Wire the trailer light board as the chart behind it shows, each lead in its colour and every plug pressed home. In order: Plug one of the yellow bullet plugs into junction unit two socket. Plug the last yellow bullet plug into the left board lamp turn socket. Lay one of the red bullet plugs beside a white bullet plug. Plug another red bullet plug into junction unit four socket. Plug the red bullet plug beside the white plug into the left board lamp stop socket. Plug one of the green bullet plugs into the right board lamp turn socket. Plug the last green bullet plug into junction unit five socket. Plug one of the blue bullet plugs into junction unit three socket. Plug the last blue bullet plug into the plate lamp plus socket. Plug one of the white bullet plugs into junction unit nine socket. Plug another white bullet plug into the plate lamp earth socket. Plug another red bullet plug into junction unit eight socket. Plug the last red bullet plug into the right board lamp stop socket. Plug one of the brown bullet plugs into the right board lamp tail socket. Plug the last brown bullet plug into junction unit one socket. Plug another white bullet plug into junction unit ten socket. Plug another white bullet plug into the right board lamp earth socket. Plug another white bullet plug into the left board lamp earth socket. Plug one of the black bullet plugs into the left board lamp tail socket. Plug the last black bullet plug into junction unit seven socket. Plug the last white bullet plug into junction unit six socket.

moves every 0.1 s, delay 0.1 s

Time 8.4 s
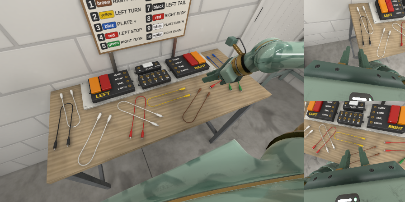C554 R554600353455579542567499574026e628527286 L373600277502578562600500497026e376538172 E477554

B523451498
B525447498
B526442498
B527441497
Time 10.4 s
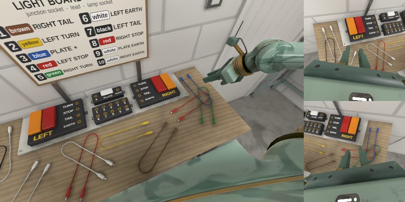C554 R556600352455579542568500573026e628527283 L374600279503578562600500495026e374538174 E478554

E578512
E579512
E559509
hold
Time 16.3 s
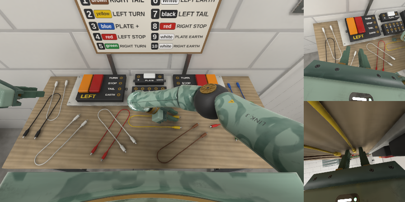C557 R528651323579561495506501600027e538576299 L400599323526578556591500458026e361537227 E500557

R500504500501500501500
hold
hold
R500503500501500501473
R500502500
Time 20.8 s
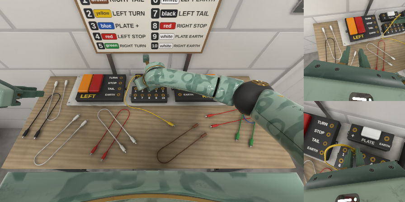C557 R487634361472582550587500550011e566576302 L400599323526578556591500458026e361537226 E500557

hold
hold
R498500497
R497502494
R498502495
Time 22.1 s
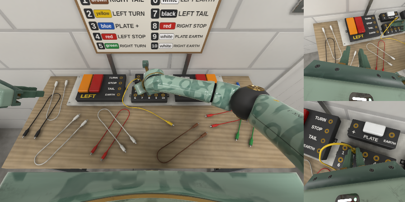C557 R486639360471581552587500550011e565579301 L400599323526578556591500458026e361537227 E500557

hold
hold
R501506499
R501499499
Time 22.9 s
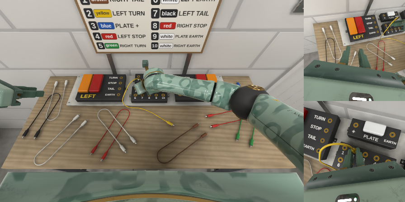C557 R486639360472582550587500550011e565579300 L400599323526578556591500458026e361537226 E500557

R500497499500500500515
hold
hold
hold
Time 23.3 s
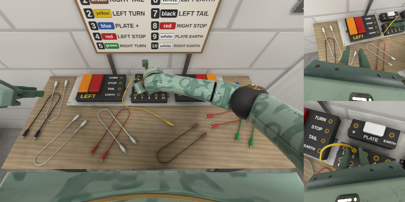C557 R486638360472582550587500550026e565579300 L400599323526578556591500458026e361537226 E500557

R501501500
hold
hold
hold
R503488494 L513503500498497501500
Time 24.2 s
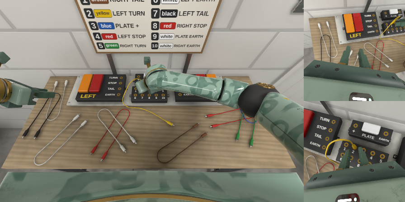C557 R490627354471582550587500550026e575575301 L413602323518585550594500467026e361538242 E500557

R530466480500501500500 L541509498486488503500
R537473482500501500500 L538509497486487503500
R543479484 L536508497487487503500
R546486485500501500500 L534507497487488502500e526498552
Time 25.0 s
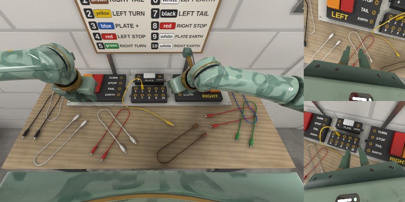C558 R523610341472581552588499548026e607566290 L444610321499599516600500501026e379540284 E500557

R549494488500502500500 L532506496486488498500
R549494487500502500500 L532506497487488497500
R549495487 L532505497487488497500
R549494488500501500500 L533505497487488496500
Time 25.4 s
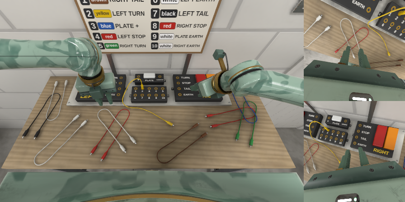C557 R544607336473580553589500546026e624559274 L458613319501600494598500520026e392540296 E500557

R549494488501502500500 L533506497487488495500
R549495488 L533506497487488494500
R549495488500501500500 L533505497487488494500
R549494487 L535505497488488494500
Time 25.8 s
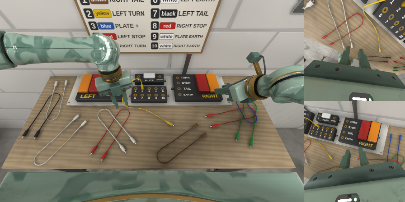C557 R569604330474579555590500544026e636545250 L475616318512595473592500540026e405545305 E500557

R548494487500501501500 L536505498488488493500
R546495488 L536505498488488492500
R543495489 L537506499489488492500
R533496492 L538508499490488492500
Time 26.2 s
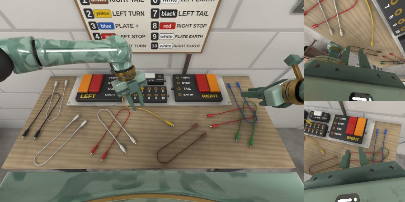C557 R590602325473579555590501543026e638533234 L491618317527587459583501556026e415552307 E500557

R523497494 L540510499490488491500
R511499497 L540515500490488490500
R503500499500501500500 L540521500491488490500
R500500500 L535530500492488491500
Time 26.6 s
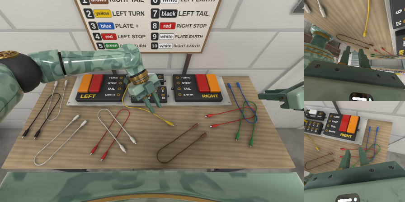C557 R598601323474579556591500542026e638530230 L509624317546574452571501570026e425564306 E500557

L529536500493489491500
L518530500496493494500
L509522500499497497500
L503513500
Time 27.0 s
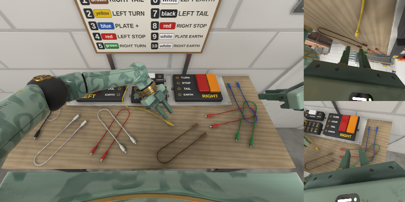C557 R598601323474579556591500542026e638530230 L520637317560564452562501579026e433575302 E500557

L501506500
hold
hold
hold
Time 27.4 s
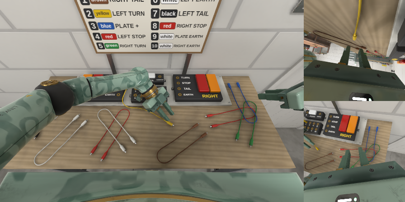C557 R598601323474579556591500542026e638530230 L521639317561564453561500579026e434576302 E500557

hold
hold
R499499499e500503499 L499499500
Re500502499
hold
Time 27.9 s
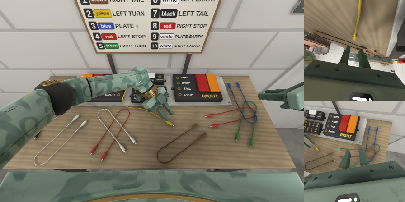C557 R598601323474579556591500542026e638531230 L520639317560564453561500579026e434576302 E500557

L500500499
hold
L500501499500499500500
L501508496498496498500
L502517492497494495500
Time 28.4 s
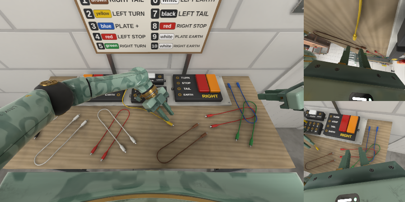C557 R598601323474579556591500542026e638531230 L521640317561564454560500580026e433578301 E500557

L502521492497494495500
L501521495498495496500
L501517498499497498500
L501512499
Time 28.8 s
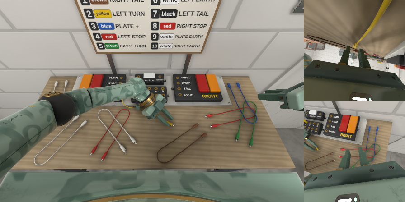C557 R598601323474579556591500542026e638531230 L521648314569558456554500584026e434584296 E500557

L500506499
hold
hold
L500503499500500501474
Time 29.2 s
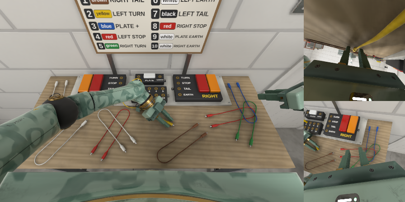C557 R598601323474579556591500542026e638531230 L522650315570557456553500585026e435585296 E500557

R500500500 L500501499
L500501499
hold
hold
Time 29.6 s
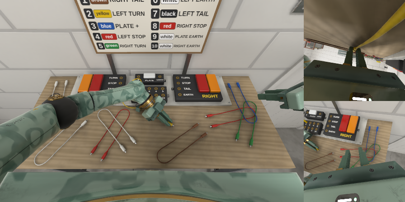C557 R598601323474579556591500542026e638531230 L522650314569557456553500585011e435585296 E500557

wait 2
L500487499
L500472499502501501500
L499460500507504503500
L497454501511507505500e482464520
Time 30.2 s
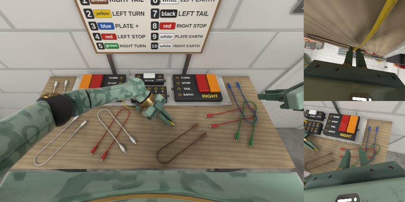C557 R598601323474579556591500542026e638531230 L522644314569558457553499585011e431582297 E500557

L494454504513509506500e487459521
L491459508513509506500
L486465513513509506500
L481472517514510506500
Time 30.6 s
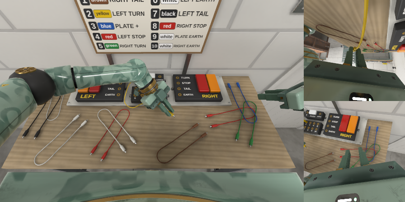C557 R598601323474579556591500542026e638531230 L518623317557573463565488575011e423562307 E500557

L478480520514510507500
L476486523515509507500
L475493523514509506500
L474496524514509507500
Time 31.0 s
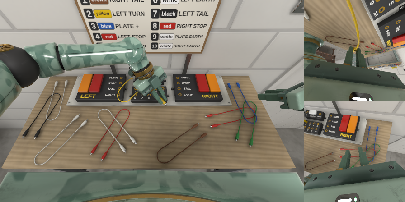C557 R598601323474579556591500542026e638531230 L508615326545585473576479561011e420553309 E500557

L475498525515509507500
L476498524515509506500
L476499524514508506500
L475498524514508507500
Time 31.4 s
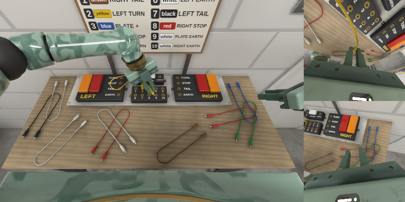C557 R598601323474579556591500542026e638531230 L499615336535593486585475547011e417549309 E500557

L475498524515509507500
L476498524515509507500
L476497525515509507500
L475497525515509507500
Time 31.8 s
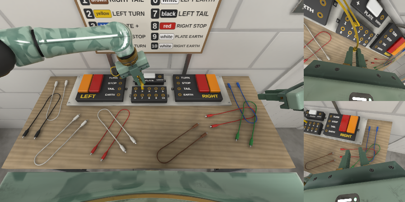C557 R598601323474579556591500542026e638531230 L487614348523597505593476527011e413545308 E500557

L475497525514508506500
L475497525514508506500
L475497526515509507500
L474498527515509507500
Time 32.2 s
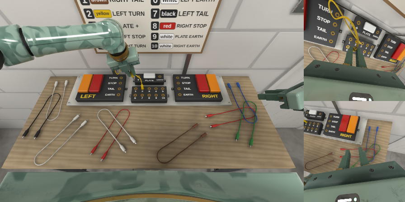C557 R598601323474579556591500542026e638531230 L477613358517596521597481512011e409545306 E500557

L472500529515509506500
L471505529515508506500e489504494
L473517528514508506500
L477528525514508506500
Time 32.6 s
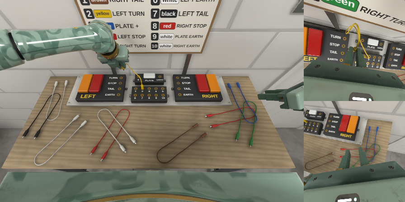C557 R598601323474579556591500542026e638531230 L463614373511589543599491493011e403548303 E500557

L485536515512507505500
L493538507509505504500
L498529502
L500520500
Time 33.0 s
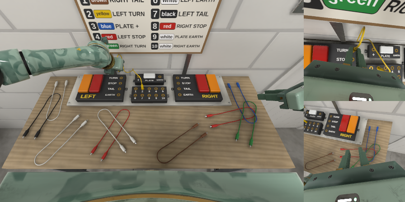C557 R598601323474579556591500542026e638531230 L458628379510583555599500483011e404556301 E500557

L501511499
L501505499500500500500
hold
hold
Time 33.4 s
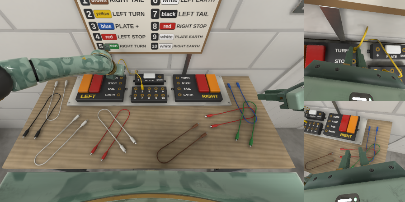C557 R598601323474579556591500542026e638531230 L458634379510583556598500482011e405560301 E500557

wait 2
L500502499
L501504498
L501504498
L500504499
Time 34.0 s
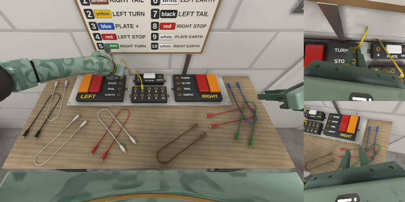C557 R598601323474579556591500542026e638531230 L458635379510583556598500482011e405560301 E500557

L499506500
L500508500
L500510499
L499512500
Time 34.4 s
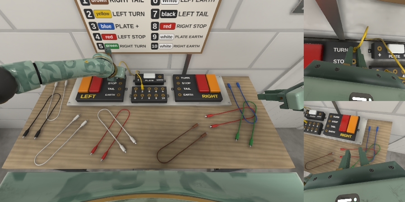C557 R598601323474579556591500542026e638531230 L458638379510583555598500482011e406562301 E500557

L499514500
L499515500
L499514500
hold
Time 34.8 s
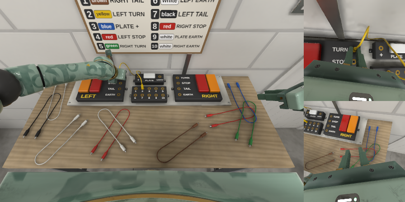C557 R598601323474579556591500542026e638531231 L458640380510581557598500482011e407564301 E500557

hold
L499506500
L499499500e500493503
L499497500
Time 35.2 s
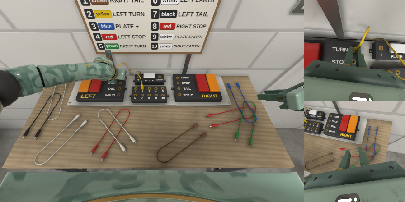C557 R598601323474579556591500542026e638531230 L458640379510582556598500482011e406563301 E500557

hold
hold
hold
L499497500501500500515
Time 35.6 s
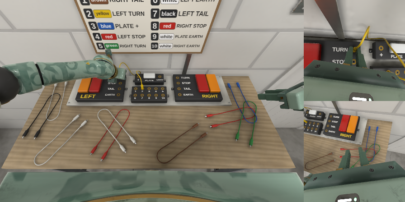C557 R598601323474579556591500542026e638531230 L458639378510583555598500482011e407562301 E500557

hold
hold
hold
hold
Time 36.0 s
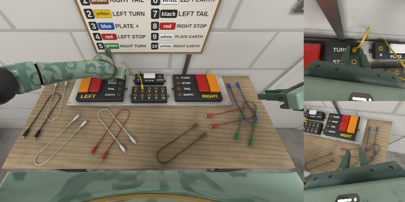C557 R598601323474579556591500542026e638531230 L458639379510582556598500482026e406562301 E500557

hold
L500500499
hold
hold
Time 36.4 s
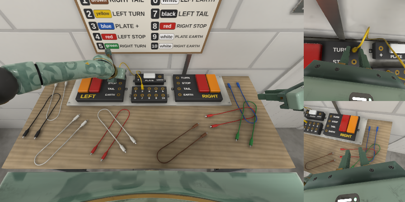C557 R598601323474579556591500542026e638531230 L458639379510582556598500482026e406562301 E500557

R500507500498502498500
R501515500495505497500
R502519499492508497500
R502521498490510496500
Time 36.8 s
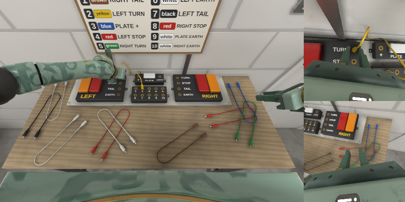C557 R598606323479582553593500537026e638533234 L458639378510582556598500482026e406562301 E500557

R502520498489511496500
R502519499489511497500
R502519499489511497500
R501519498488511497500
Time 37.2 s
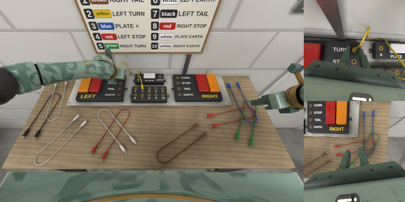C557 R599615322491591541598500521026e638540242 L458639378510582556598500482026e406562301 E500557

R500519497488511498500
R501518498490509499500
R501515498493507499500
R500511498495505499500
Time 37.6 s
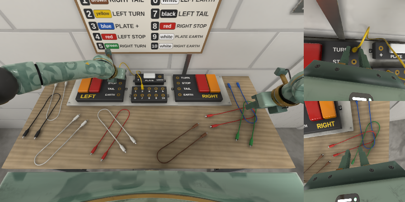C558 R600623322498597526600500507026e636546250 L458639378510582556598500482026e406562301 E500557

R500507499
R500503500
hold
hold
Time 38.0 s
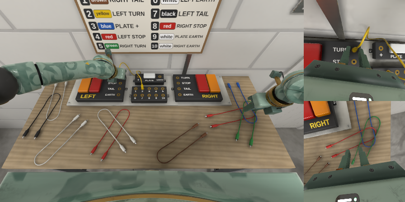C557 R600626321500597523600500503026e636547251 L458639378510582556598500482026e406562301 E500557

R500500504499500500474 L499486493500500500504
R500500510 L498472485
R500500515498499500500 L500463479500502500500
R500501518497499500500 L506459474500504500500
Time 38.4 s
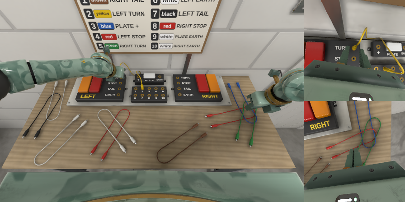C557 R600626324499598521600500503000e635549255 L458631374510582556598500482030e400557299 E500557

R500502519496499500500 L517461470500507500500e484478496
R501502519495499500500e491506523 L527467468500509500500
R501501519495499499500 L537479469500511500500
R501501519496498499500 L545488470500513500500
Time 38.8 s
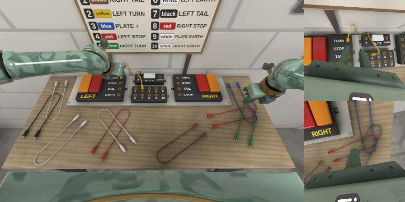C557 R600627333499599514600500505000e631553264 L466615361517582555596500471030e396550298 E500557

R501502519496498500500 L549495472500515500500
R501502519496499500500 L550498474500516500500
R500501518497499499500 L550500474500516500500
R500501517497499499500 L549501474500516500500e526503512
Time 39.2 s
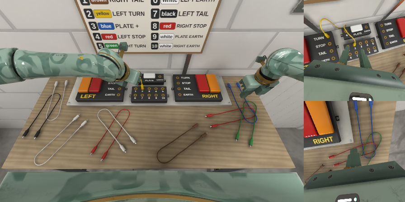C557 R600628341499600508600501508000e627555271 L485614350527582551588500453030e402551302 E500557

R500500513 L549501474500517500500e528501512
R500500508 L550500473500517499500e529503510
R501500503500500500500 L550500473500517499500e531503509
L549500473500517500500
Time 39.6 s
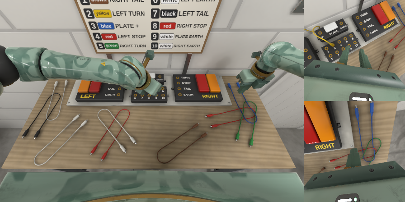C558 R600629347499600505600500508000e623557277 L510614337540582541571500430030e419553308 E500557

L549500473500517500500
L549501473500517499500
L548504473500516499500
L548508473500515499500
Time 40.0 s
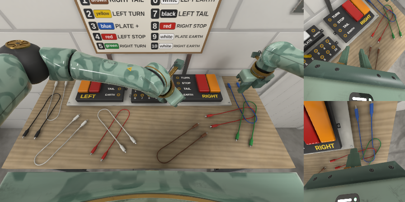C557 R600629347499600505600500508000e623557277 L529615327549582531553500416030e431554310 E500557

L545516475500513499500
L538526478500512499500e535516493
L529536483500511500500
L520541488500509500500
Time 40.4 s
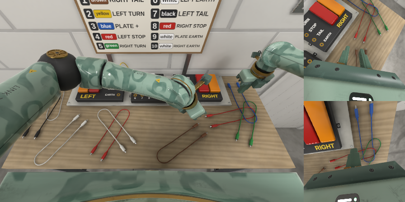C557 R600629347499600505600500508000e623557277 L551624315555581519532500405030e451562307 E500557

L511535492500505499500
L504526496500502499500
L501514499
L500504500
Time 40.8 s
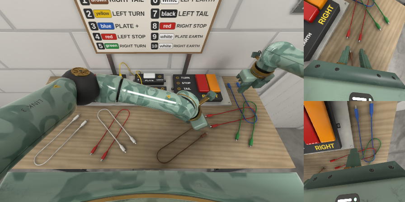C557 R600629347499600505600500508000e623557277 L555637312557581515526500403030e455569304 E500557

L499500500
hold
hold
B500493500
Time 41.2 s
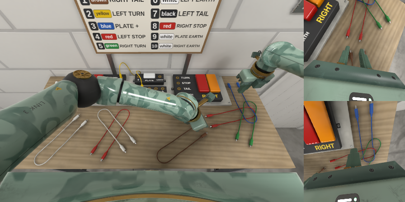C557 R600629347499600505600500508000e623557277 L555638312557581515526500403030e455569304 E500557

B500482500
R502501500 B500473501
B500467501
B500467500
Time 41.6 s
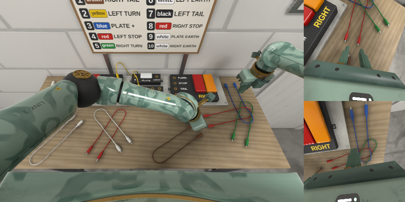C557 R600629347499600505600500508000e624557277 L555638312557581515526500403030e457569304 E500557

B500473500
B500484500
hold
hold
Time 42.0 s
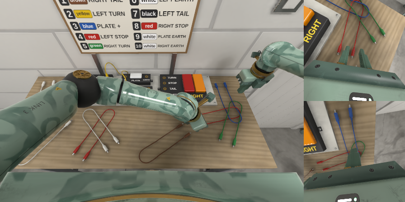C557 R600629347499600505600501509000e622557277 L555638312557581515526500403030e454569304 E500557

hold
hold
hold
R501513500 L500512499500502500500
